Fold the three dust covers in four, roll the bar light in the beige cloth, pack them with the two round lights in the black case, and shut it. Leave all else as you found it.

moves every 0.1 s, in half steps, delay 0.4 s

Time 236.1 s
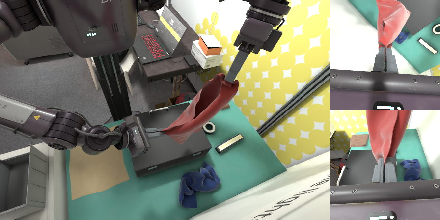C555 R506626316580548536540500409002e379566311 L544569323484595474548530582002e546515417

R492480485491502522500 L526524505508470497500e491500480
R492480485491502522500 L526526505507470496500e495506476
R495480485491502522500 L527528503508472497500
R498480484491502522500 L527526503508472497500
R498480484491502522500 L527528503508472497500
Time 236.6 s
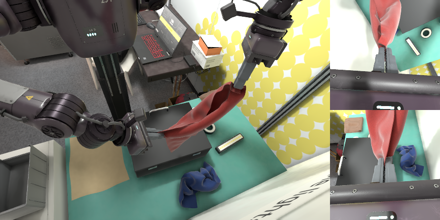C555 R504622312569566529539500408002e383555311 L552576324493598479524522595002e545514415

R497480486491502524500 L524530503507474498500
R498478484488500527500e563450521 L521534504507478501500
R499478483487500529500e572450526 L523534502507480504500
R499478483488500527500e572458529 L524536501507480504500
R499478483490500529500 L523540499509480503500
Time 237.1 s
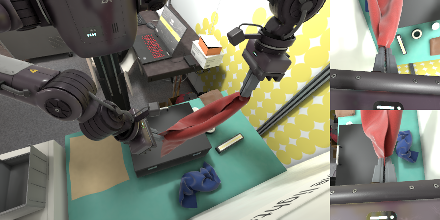C555 R503616306554581522537501407002e391544313 L560584324500599486498514599002e544516410

R499476480490500529500 L521542498509480503500
R499476480488500527500 L521544498506480503500
R499476480488500527500 L521544498506482503500
R500478486489500523500 L517536499506486503500
R500482492493500516500 L508526500504488501500
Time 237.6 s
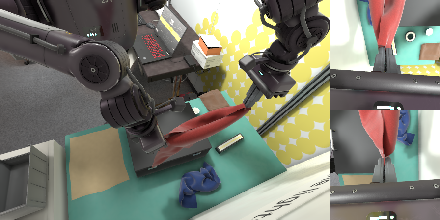C555 R504610300527595512537501407002e413529323 L568596324499600495476505597002e544523400

R496490496 L500512500
R493496499499500501500
hold
R494500503
hold
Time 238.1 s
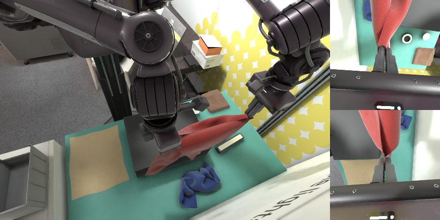C555 R505605297510599505537500407002e428526332 L573605323497600499464500593002e544529394

L499500504
R497500503
hold
R494500503
hold
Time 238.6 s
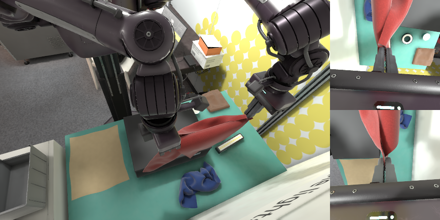C555 R505605296510599504537500407002e429526333 L572605323497600499464500593002e544529394

hold
hold
hold
hold
hold
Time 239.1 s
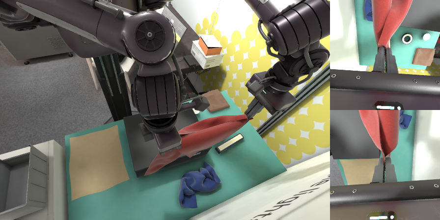C555 R505605297510599504537500407002e429526333 L572605323497600499464500593002e544529394

hold
hold
hold
hold
hold
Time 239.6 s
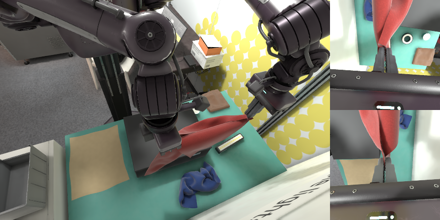C555 R505605297510599504537500407002e429526333 L573605323497600499464500593002e544529394

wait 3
R493500502500500500509
R492500500
R489498500500502500500
R486498500
R486498500
R484498499
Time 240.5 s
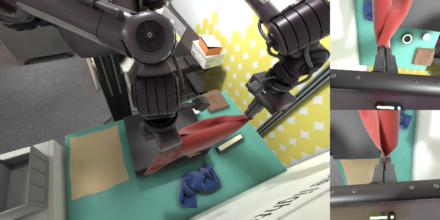C555 R505605297510599504537500407002e429526333 L573605323497600499464500593002e544529394

R486498498
R486498498
R484498499
R486498500
R490498499
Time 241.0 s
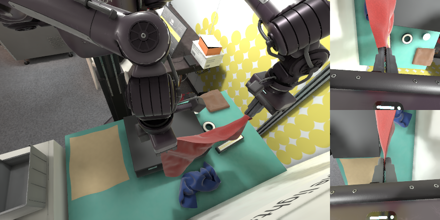C555 R502605296510599504536500407002e427525332 L573605323497600499464500593002e544529394

hold
hold
R494500503
hold
hold
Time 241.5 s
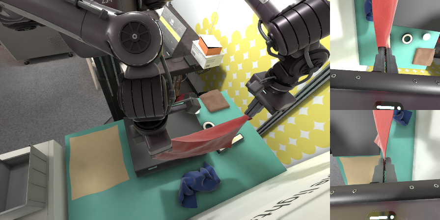C555 R500605295510599504536500407002e425525331 L572605323497600499464500593002e544529394

hold
hold
hold
hold
hold
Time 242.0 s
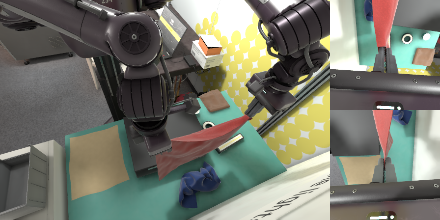C555 R500605295510599504536500407002e425525331 L573605323497600499464500593002e544529394

hold
hold
hold
hold
hold
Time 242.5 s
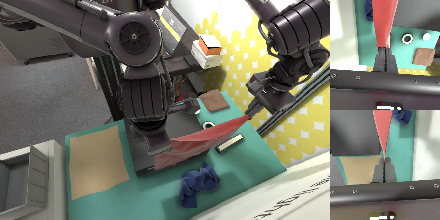C555 R500605295510599504536500407002e425525331 L573605323497600499464500593002e544529394

hold
hold
hold
hold
hold
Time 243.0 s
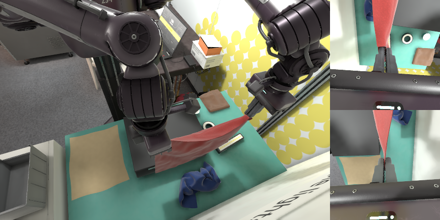C555 R500605295510599504536500407002e425525331 L573605323497600499464500593002e544529394

hold
hold
hold
hold
hold
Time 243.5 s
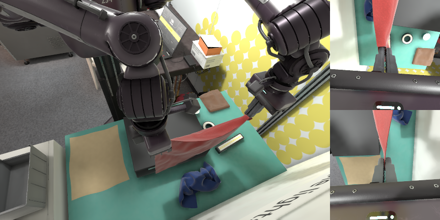C555 R500605295510599504536500407002e425525331 L573605323497600499464500593002e544529394

hold
hold
hold
hold
hold
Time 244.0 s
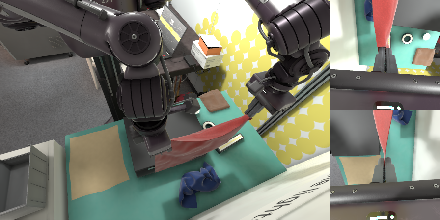C555 R500605295510599504536500407002e425525331 L573605323497600499464500593002e544529394

hold
hold
R496498499500500500490 L497498497
R494498497 L500498492
R494500495 L502500489
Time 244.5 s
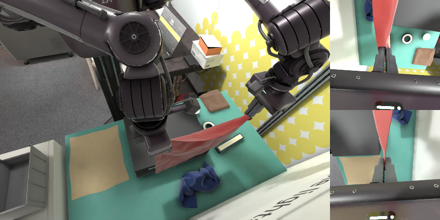C555 R500605295510599504536500407002e425525331 L573605323497600499464500593002e544529394

R493500493499502499500 L502500489500498500500
R493500496 L501498487
R493498496 L501498490
hold
L494500503
